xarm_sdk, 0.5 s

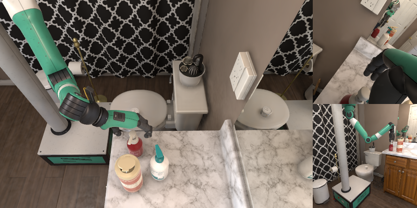R 529 -447 1049, 10 3 -99, 99 0 10, 90, tips 21 3 153, 30 113 155, 6 113 155. Camera 627 -842 1806, 0 57 -82, 100 -1 -1
arm.set_servo_cartesian([528.7, -446.6, 1049.4, 174.2, -1.5, 90.3])
arm.set_gripper_position(640)
arm.move_thumb(21.2, 3.3, 153.5)
arm.move_index(29.9, 113.4, 155.1)
arm.move_middle(5.6, 113.2, 154.6)

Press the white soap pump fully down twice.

arm.set_servo_cartesian([527.6, -454.3, 1090.9, 161.0, -5.8, 91.2])
arm.set_gripper_position(658)
arm.move_thumb(21.3, 1.8, 153.4)
arm.move_index(29.9, 114.5, 155.0)
arm.move_middle(5.7, 114.5, 154.5)
